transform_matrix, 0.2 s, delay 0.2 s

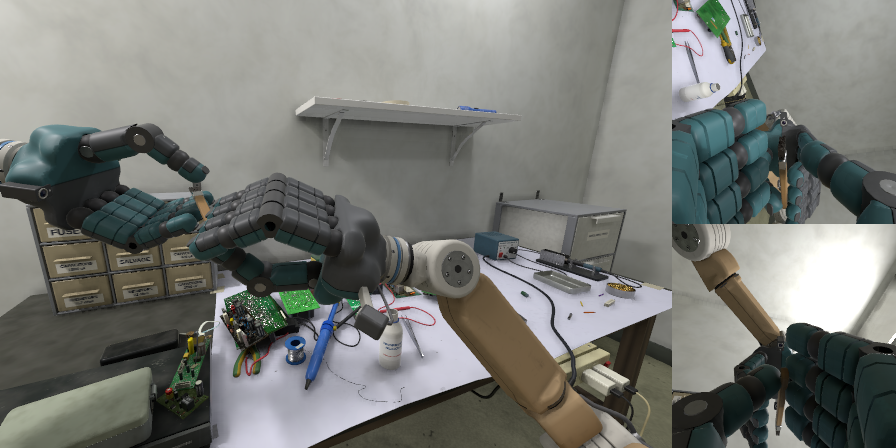R 514 -32 325, 19 96 21, -31 -14 94, 2, tips 0 -15 181, 43 12 183, 14 12 183, -14 12 183, -43 12 183. L 628 15 364, -19 -97 -18, -27 -13 95, 29, tips 0 29 180, 43 -26 183, 14 -26 183, -14 -26 183, -43 -26 183. Head -22 13. Camera 201 -35 406, 90 -36 -23, -37 -93 0
right matrix: -0.931 -0.312 0.188 0.514 0.242 -0.142 0.960 -0.032 -0.273 0.939 0.208 0.325; gripper: 0.002; thumb: 0.000 -0.015 0.181; index: 0.043 0.012 0.183; middle: 0.014 0.012 0.183; ring: -0.014 0.012 0.183; little: -0.043 0.012 0.183
left matrix: 0.945 -0.270 -0.186 0.628 -0.227 -0.128 -0.966 0.015 0.237 0.954 -0.182 0.364; gripper: 0.029; thumb: 0.000 0.029 0.180; index: 0.043 -0.026 0.183; middle: 0.014 -0.026 0.183; ring: -0.014 -0.026 0.183; little: -0.043 -0.026 0.183
head: -0.380 0.221

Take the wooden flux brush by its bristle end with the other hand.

right matrix: -0.931 -0.313 0.188 0.513 0.242 -0.142 0.960 -0.032 -0.273 0.939 0.208 0.325; gripper: 0.000; thumb: 0.000 -0.008 0.178; index: 0.043 0.009 0.182; middle: 0.014 0.009 0.182; ring: -0.014 0.009 0.182; little: -0.043 0.009 0.182
left matrix: 0.947 -0.260 -0.188 0.628 -0.228 -0.131 -0.965 0.013 0.227 0.957 -0.184 0.362; gripper: 0.015; thumb: 0.000 0.024 0.180; index: 0.043 -0.017 0.183; middle: 0.014 -0.017 0.183; ring: -0.014 -0.017 0.183; little: -0.043 -0.017 0.183
